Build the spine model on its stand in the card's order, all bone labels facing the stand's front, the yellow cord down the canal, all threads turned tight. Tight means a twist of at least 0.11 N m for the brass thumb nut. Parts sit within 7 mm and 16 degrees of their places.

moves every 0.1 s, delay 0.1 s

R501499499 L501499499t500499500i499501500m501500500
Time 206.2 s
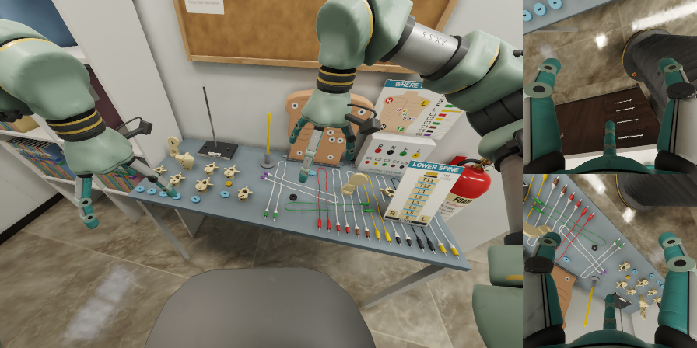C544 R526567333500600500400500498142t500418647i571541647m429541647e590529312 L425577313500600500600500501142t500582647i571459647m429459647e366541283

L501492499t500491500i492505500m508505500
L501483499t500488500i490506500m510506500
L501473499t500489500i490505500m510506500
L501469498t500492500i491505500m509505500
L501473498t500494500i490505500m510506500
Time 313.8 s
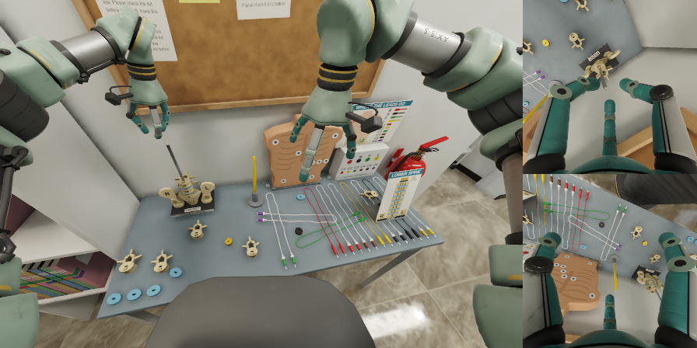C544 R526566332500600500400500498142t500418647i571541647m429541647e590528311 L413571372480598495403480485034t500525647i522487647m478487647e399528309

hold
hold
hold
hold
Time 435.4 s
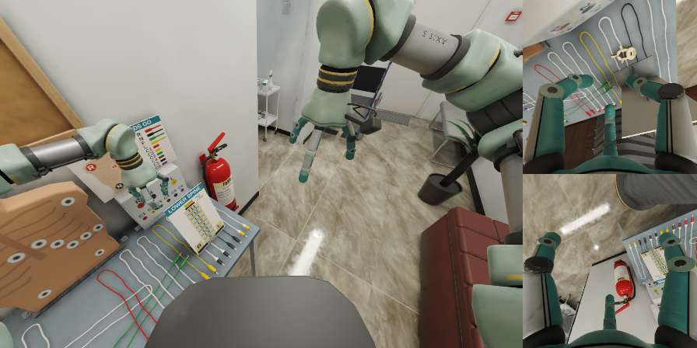C544 R526566332500600500400500498142t500418647i571541647m429541647e590529311 L404627346507599492557503582056t500536646i531482647m469482646e368556289

L532570522502516499500
L534568520
L533559515
L529546510
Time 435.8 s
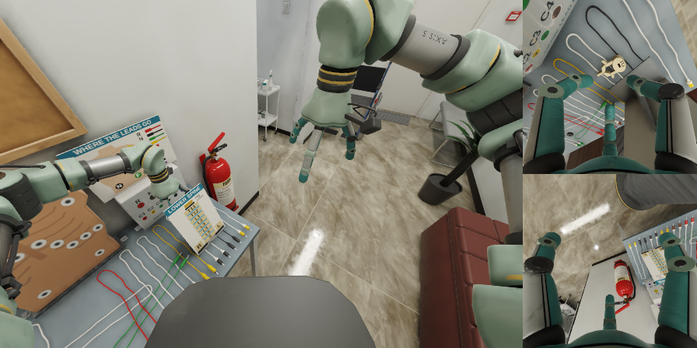C544 R526566332500600500400500498142t500418647i571541647m429541647e590529311 L413649353507599492576500565056t500536646i531482647m469482646e378567299

L520528506
L511513502
hold
L502500499
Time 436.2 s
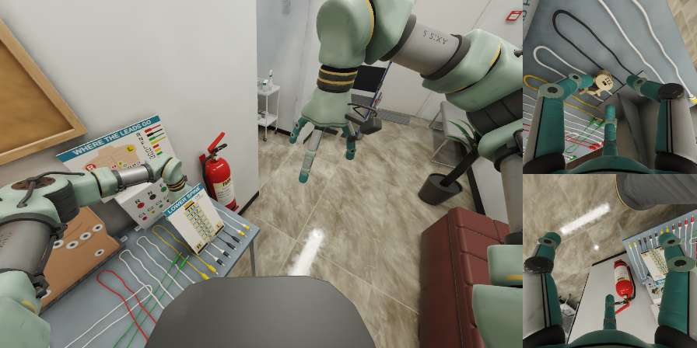C544 R526566332500600500400500498142t500418647i571541647m429541647e590529311 L420661356507599492577500564056t500536646i531482647m469482646e385575303

hold
hold
L501508498
L500517497500499500500
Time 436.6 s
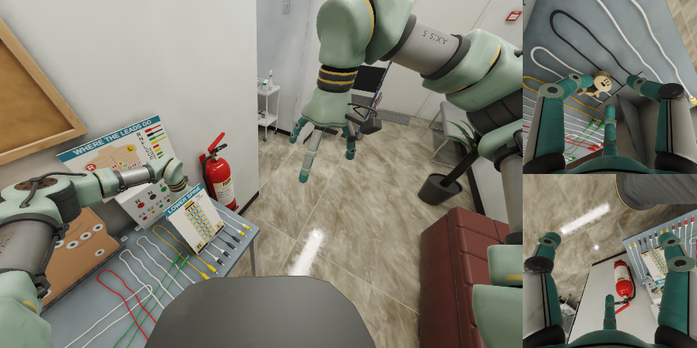C544 R526566332500600500400500498142t500418647i571541647m429541647e590529311 L421661357507599492576500565056t500536646i531482647m469482646e385576303

L501522497
L501520497
L501515498
L501512498
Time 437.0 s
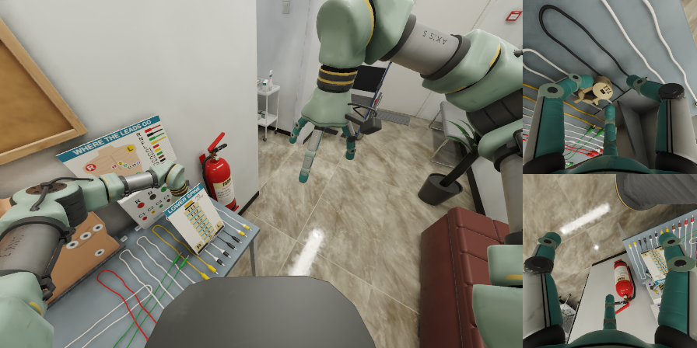C544 R526566332500600500400500498142t500418647i571541647m429541647e590529311 L421668356507599492576500565056t500536646i531482647m469482646e386579303

L503509499
L505507501
hold
hold
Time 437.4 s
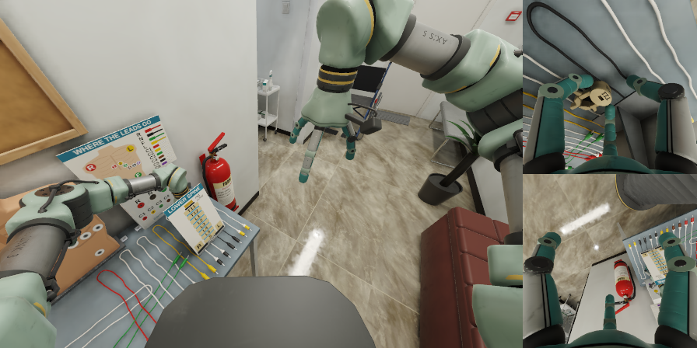C544 R526566332500600500400500498142t500418647i571541647m429541647e590529311 L422671356507599492576500565056t500536646i531482647m469482646e388581304

hold
hold
hold
hold
L500499499
hold
hold
L500499498
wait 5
Lt500492500i493503500m507504500
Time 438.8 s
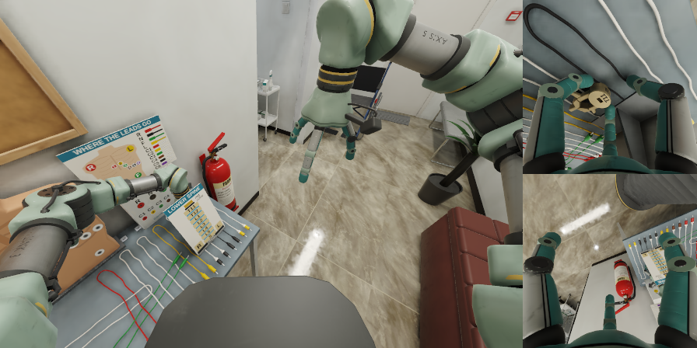C544 R526566332500600500400500498142t500418647i571541647m429541647e590529311 L422672357507599492576500565056t500536646i531482646m469482646e388582304

Lt500497499i496502499m503502499
Lt500490497i486508496m513508496
Lt500481493i476514489m524514489
Lt500476490i470517484m530517484
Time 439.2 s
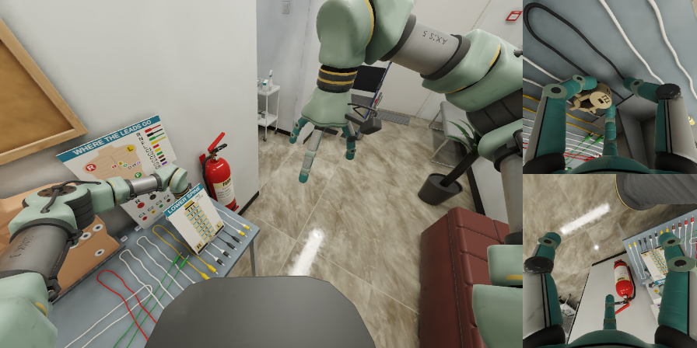C544 R526566332500600500400500498142t500418647i571541647m429541647e590529311 L422672356507599492576500565041t500528645i526487645m474487645e388582304

Lt500483493i472513485m528513485
Lt500494498i473508487m527508487
Lt500502501i479503492m520503492
L500491499t500505503i484500495m516500495
L500479499t500505503i485499496m514500496
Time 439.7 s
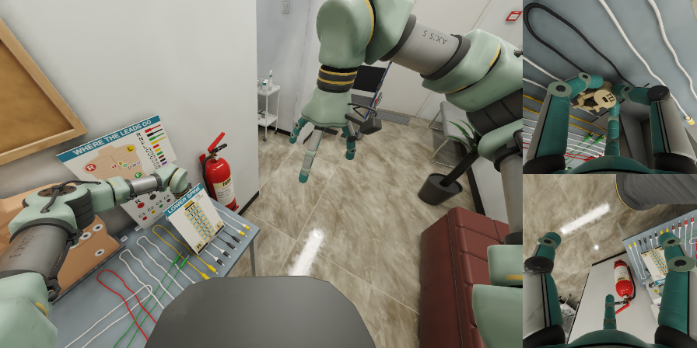C544 R526566332500600500400500498142t500418647i571541647m429541647e590529311 L422672356507599492576500565027t500514640i525495644m475494644e388582304

L496461498t500504502i485499496
L491443497501501501500
L486430495502506501500i486500496m513500496
L481423492503514501500t500501500
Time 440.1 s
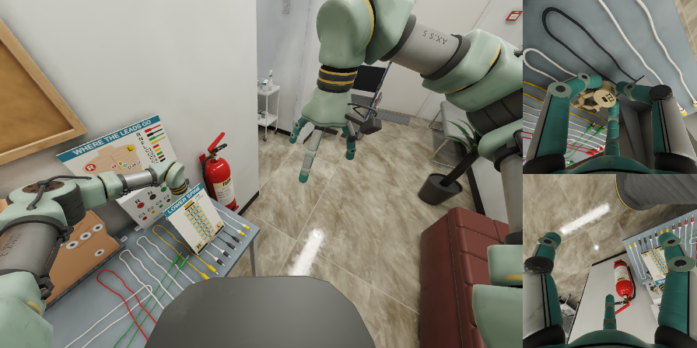C544 R526566332500600500400500498142t500418647i571541647m429541647e590529311 L421663356507600493576499565031t500519643i525493645m475493644e385576303

L479424488504526501500t500500499i486501495m514500496
L477428486504537501500t500499499i484502494m516501495
L478435485504545501500t500497499i483503493m517503494
L479441485503548501500t500496499i481504492m519504493
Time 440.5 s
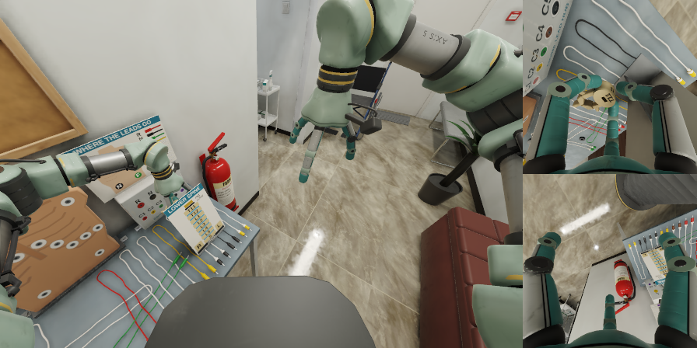C544 R526566332500600500400500498142t500418647i571541647m429541647e590529311 L414640354504600496589498546032t500519642i525493645m475492645e376562298

L481446484503550501500m520504492
L482449484503550501500m519504492e488465482
L484451482502551501500t500501501i483502494m517502494
L485452480502551501500t500503501i485500495m515501495
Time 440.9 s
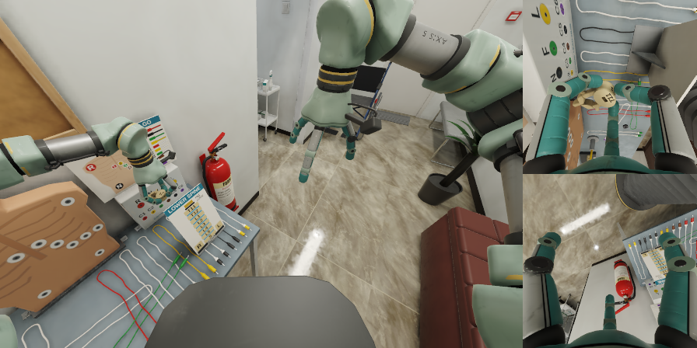C544 R526566332500600500400500498142t500418647i571541647m429541647e590529311 L408622350502600499600498495029t500515641i525494645m475493644e370550291

L489452475501551501500t500504502i486499496m513500496
L493452469501551501500t500504501i487499496
L500452461500549501500
L508453451500546501500t500500499i485501495m514501495
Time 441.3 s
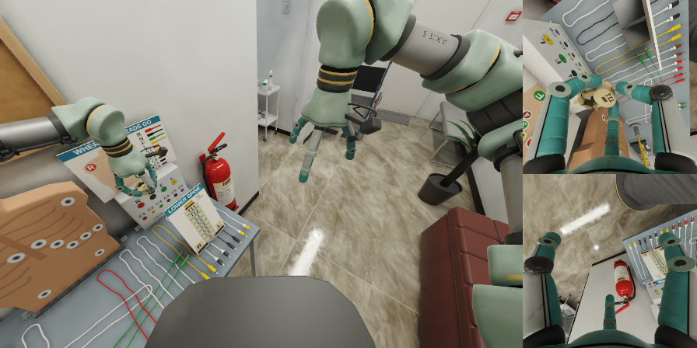C544 R526566332500600500400500498142t500418647i571541647m429541647e590529311 L403607343501600500582500443031t500519643i525493645m475493644e366541283

L514459448500538501500t500496498i482503493m518503493
L518468451500526500500t500494497i479505491m521505491
L516479463499515500500t500494498i477506490m522506491
L511488478i478505491m521505491
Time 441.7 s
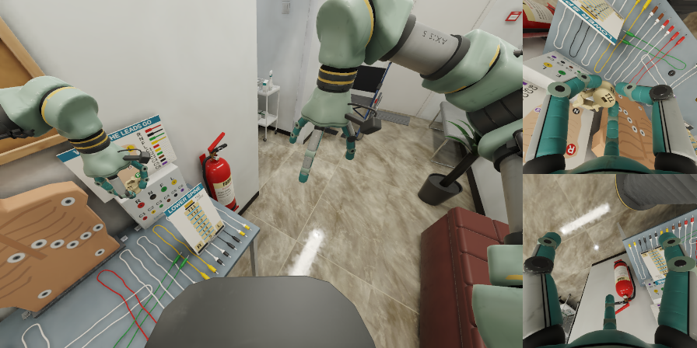C544 R526566332500600500400500498142t500418647i571541647m429541647e590529312 L406594328500600501550501413030t500517641i525493645m475493644e361535273

Lt500499500i479504491m520504492
Lt500502501i481502493m518502494
Lt500503502i483501495m516501495
Lt500504502i485500496m514500496
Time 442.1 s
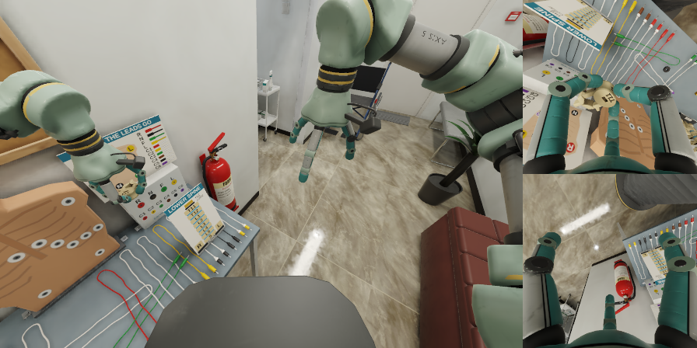C544 R526566333500600500400500498142t500418647i571541647m429541647e590529312 L408592323500600500544500410028t500515641i525494644m475494644e361534271

L501498498t500504501i486499496m513499496
Lt500504501i487499496m512499497
Li488499496
L502498498t500498499i484502494m516502494
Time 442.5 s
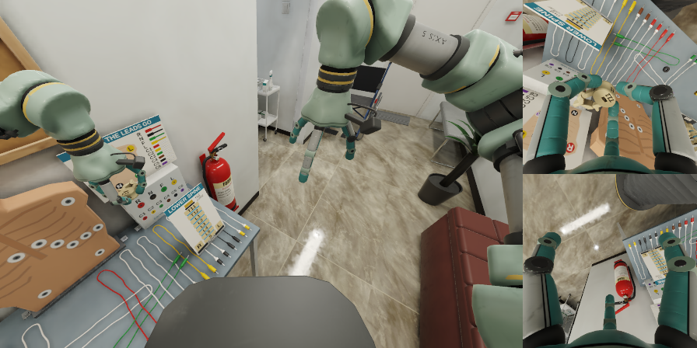C544 R526566332500600500400500498142t500418647i571541647m429541647e590529312 L408592323500600500544500410032t500520643i525493645m475493645e361534271

Lt500495498i481504492m519504492
Lt500494497i479505491m520505491
Lm520505491
Lt500498499m520504492
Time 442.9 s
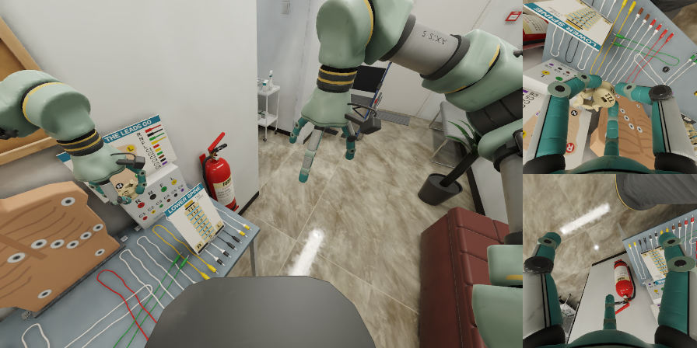C544 R526566333500600500400500498142t500418647i571541647m429541647e590529311 L409592323500600500545500410029t500516641i525493645m475493644e361534271

Lt500500501i480503493m519503493
Lt500501501i481503493m518503493 B499501502
Lm518502494 B493506512
Lt500502501i483502494m517502495 B483514528
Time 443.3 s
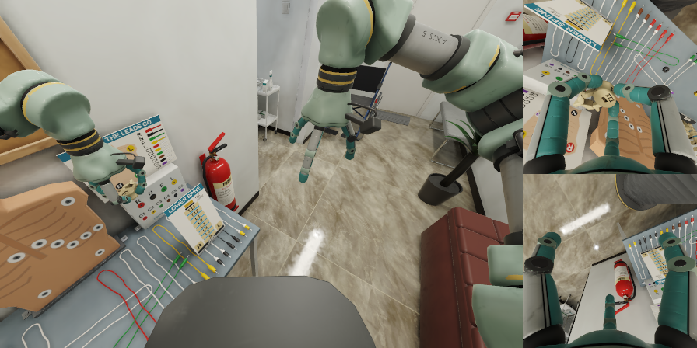C544 R526566333500600500400500498142t500418647i571541647m429541647e590529311 L409592322500600500545500410028t500515641i525494644m475494644e360534271

Lt500503501i484501494m515501495 B472522545
Lt500503501i485500495m515501495 B467526553
Lm514500496 B469525550
Li484501495m515501495 B478518536
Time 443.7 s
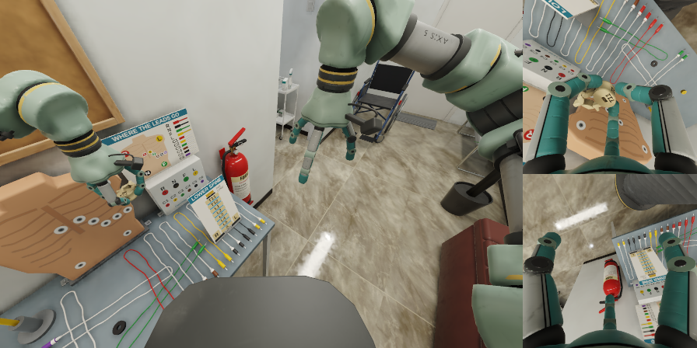C544 R526566331500600500400500498142t500418647i571541647m429541647e588529310 L408591321500600499545500411030t500518642i525494644m475493644e359534268

Lt500498499i482502493m518502493 B489509519
Lt500497499i481503493m519503493 B492509517
B485516529
Lm519503493 B476525545
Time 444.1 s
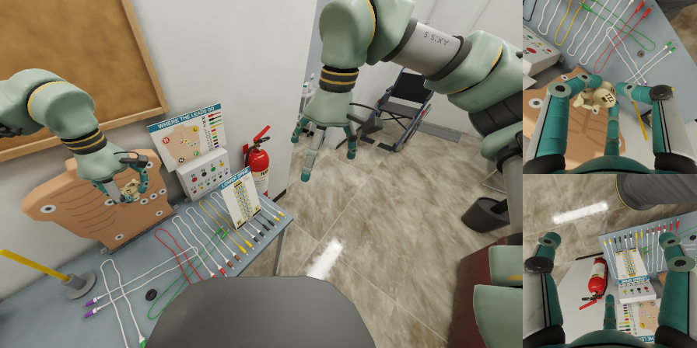C544 R528566334500600500400500499142t500418647i571541647m429541647e593529313 L410591324500600500545500410030t500517641i525493644m475493644e363534274

Lt500501500i482503493m518503493 B472530553
Lt500502501i483502494m516502494 B474529549
Lt500503501i484501495m515501495 B481522535
Lt500502501 B490512518
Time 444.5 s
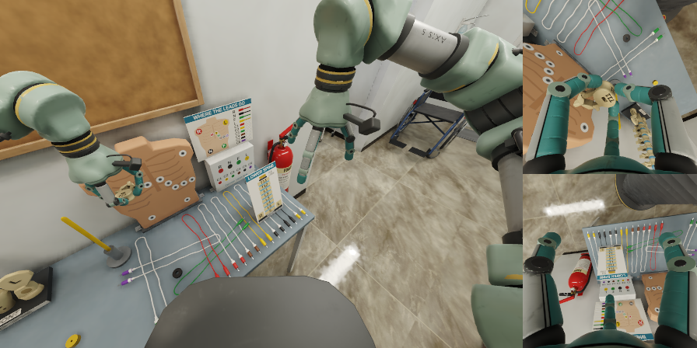C544 R525566331501600500400501498142t500418647i571541647m429541647e589528312 L408592321501600500545500411029t500517641i525494644m475494644e360535269

Lt500501500 B493511517
Lt500498500i482502494m517502494 B488518530
Lt500498499i482503493m518502493 B481529546
Li481503493m518503493 B478534553
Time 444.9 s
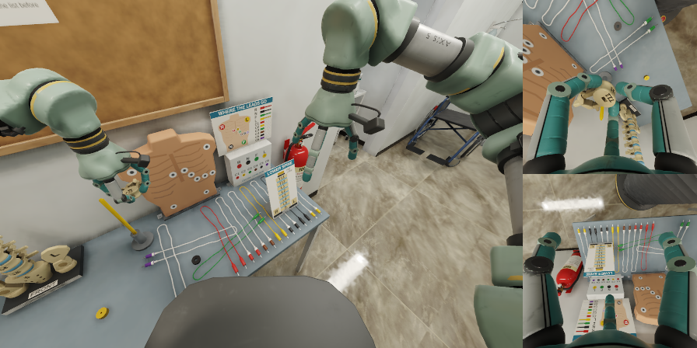C544 R528568333499600499400499499142t500418647i571541647m429541647e588529309 L409591323499600499544500410030t500518642i525493645m475493644e359533271

Lt500501500i483502494m516502494 B479533549
Lm516501495 B486524533
Li484501494
Li483502494m516502494
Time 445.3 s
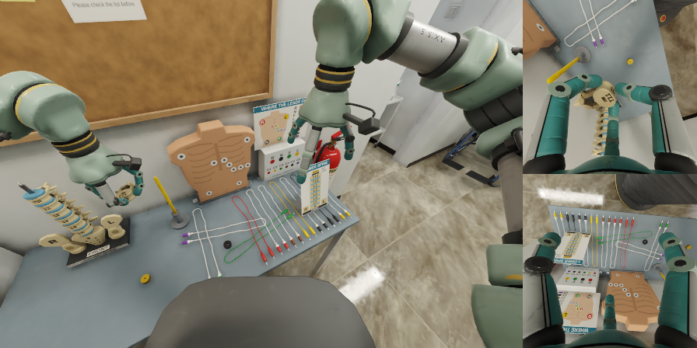C544 R527565332502600501400502498142t500418647i571541647m429541647e595529314 L409592322502600501545500411030t500517642i525493645m475493644e365535272

Lt500499500i482502494m517502494
Li482502493
hold
Li483502494
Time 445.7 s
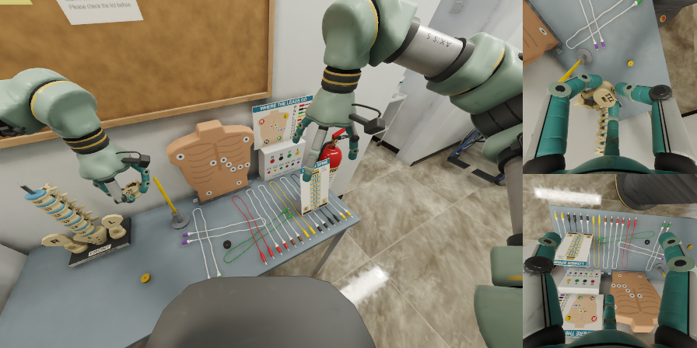C544 R527568333499600499400499499142t500418647i571541647m429541647e588529309 L409591323499600499544500410030t500517642i525493645m475493644e358533271

Lt500501500i484501494m516501494
Lt500502501i484501495m515501495
Li485501495
Li484501495
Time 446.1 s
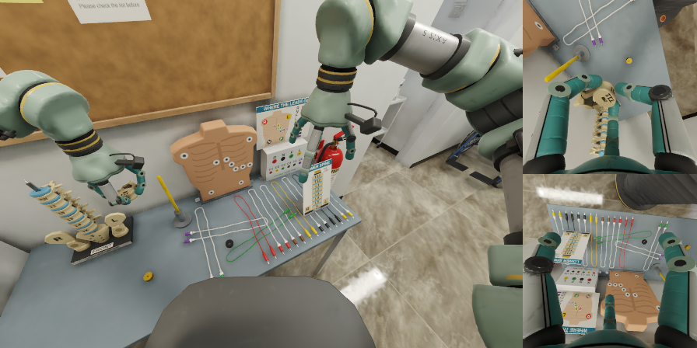C544 R527566332501600501400501498142t500418647i571541647m429541647e592529312 L409592323501600500545500410030t500517642i525493645m475493644e363534272

Lt500500499
Lt500500499
L497499497
R498498497 L498499497t500499500i483502494m517502494
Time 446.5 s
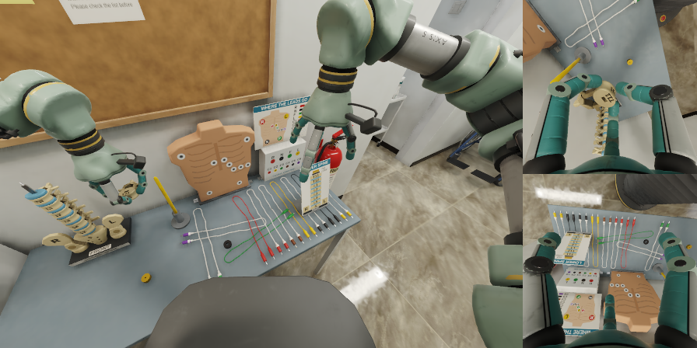C544 R526567333500600500400500499142t500418647i571541647m429541647e589529311 L408591322500600500544500410031t500518642i525493645m475493644e360534270

Lt500497499i480503492m519503492
Lt500496499i479504492m520504492
Li480504492
Lt500499500i481503492m518503493
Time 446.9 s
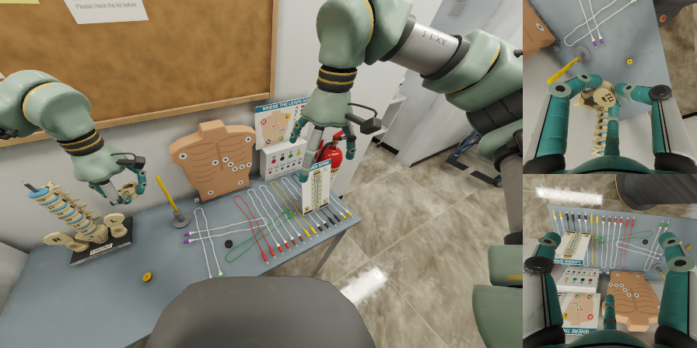C544 R527566333500600500400500498142t500418647i571541647m429541647e590529312 L409592323500600500545500410029t500516641i525493645m475494644e361534271

Lt500503501i484501494m516501495
R500503498e499505501 L500502498t500505502i485500495m514500496e501504502
R500511498e499513501 L500510498i487499496m513499496e501512503
R500520498e499522501 L501520499t500502501i485500495m514500495e501520503
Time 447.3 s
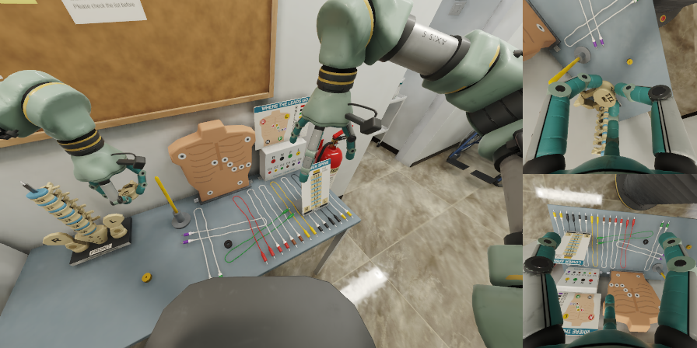C544 R527566333500600500400500498142t500418647i571541647m429541647e590529311 L409592323500600500545500410030t500517642i525494645m475494644e360534271

R501526499e499527501 L501526499t500498499i482502494m517502494e502526503
R502524499e499526500 L502524499t500496498i480504492m519504492e502526503
R502517499e499519500 L501516499t500495498m520504492e502519502
Lt500497499i480504492
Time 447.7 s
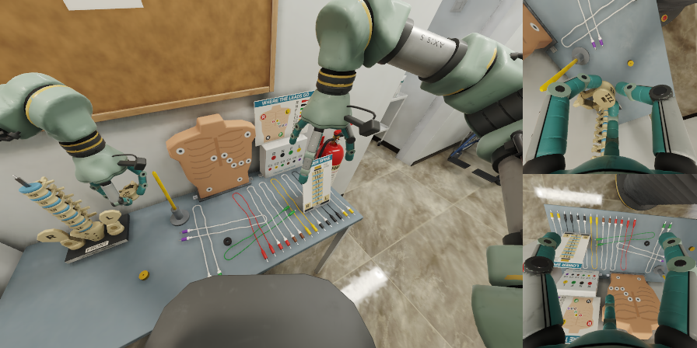C544 R527567333500600500400500498142t500418647i571541647m429541647e590530312 L409592323500600500545499410030t500517642i525493645m475493644e361534271

Lt500499500i481504492m519503493
Lt500502501i482503493m518503494
Lt500503502i484501495m516502495
Lt500504501i485500495m514501495
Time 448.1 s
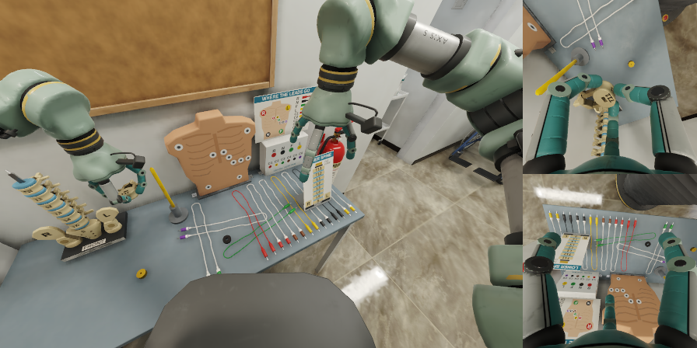C544 R527566333500600500400500499142t500418647i571541647m429541647e590529311 L409591323500600500545500410028t500515641i525494644m475493644e361534271

Lt500503501i486500496m514500496
Lt500503501m513500496
Lt500499500i484501495m516502495
L493494499500494500500t500497499i482503493m518503493
L483489500500487501500
